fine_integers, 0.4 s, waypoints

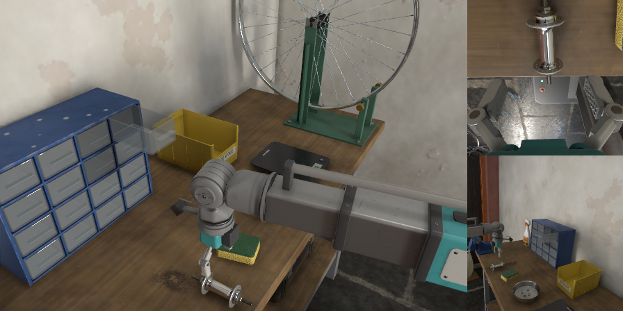R 174 -663 112, 0 0 -100, -100 -4 0, 70. Camera 612 -335 717, -70 -46 -54, -54 84 -1
17351,-66272,11247,-22662,21746,34,7000

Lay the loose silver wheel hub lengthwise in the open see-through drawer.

17319,-66295,6812,-22661,21744,36,7000
